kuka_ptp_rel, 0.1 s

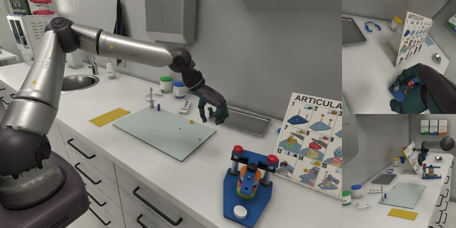R joints -36 55 -80 96 48 42 11, 566 -198 189, 0 0 -100, 48 -87 0, 27, tips 15 26 124, 24 68 126, 7 68 125, -10 40 66, -22 39 60. Torso joints 680. Base. Camera -4 -484 549, 68 56 -48, 63 -77 -1

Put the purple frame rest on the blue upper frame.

PTP_REL {A1 -1.14, A2 -1.55, A3 2.58, A4 -0.33, A5 0.41, A6 -1.64, A7 -3.79}
GRIP(28.1)
